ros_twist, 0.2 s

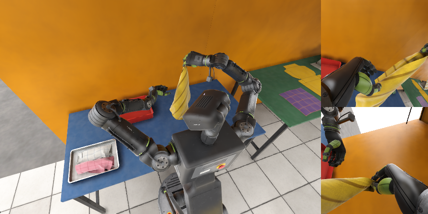R 500 -106 1374, 74 8 -67, 30 85 43, 0, tips 15 49 123, 24 55 127, 2 49 126, -12 47 122, -28 49 109. L 478 23 1213, 6 -95 -32, -100 -7 0, 33, tips 15 -23 125, 21 -71 125, 4 -71 125, -12 -71 122, -27 -74 109. Base. Camera -243 296 1909, 64 -20 -74, -31 -95 -2

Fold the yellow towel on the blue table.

right_twist: {linear: {x: -0.006, y: 0.001, z: -0.001}, angular: {x: 0.00, y: 0.00, z: 0.13}}
right_gripper: {position: 0.000}
right_thumb: {thumb_x: 0.000, thumb_y: 0.000, thumb_z: 0.000}
right_index: {index_x: 0.000, index_y: 0.000, index_z: 0.000}
right_middle: {middle_x: 0.000, middle_y: 0.000, middle_z: 0.000}
right_ring: {ring_x: 0.000, ring_y: 0.000, ring_z: 0.000}
right_little: {little_x: 0.000, little_y: 0.000, little_z: 0.000}
left_twist: {linear: {x: 0.007, y: 0.014, z: -0.005}, angular: {x: 0.00, y: 0.00, z: -0.06}}
left_gripper: {position: 0.033}
left_thumb: {thumb_x: 0.000, thumb_y: 0.000, thumb_z: 0.000}
left_index: {index_x: 0.000, index_y: 0.000, index_z: 0.000}
left_middle: {middle_x: 0.000, middle_y: 0.000, middle_z: 0.000}
left_ring: {ring_x: 0.000, ring_y: 0.000, ring_z: 0.000}
left_little: {little_x: 0.000, little_y: 0.000, little_z: 0.000}
cmd_vel: {linear: {x: 0.000, y: 0.000}, angular: {z: 0.00}}
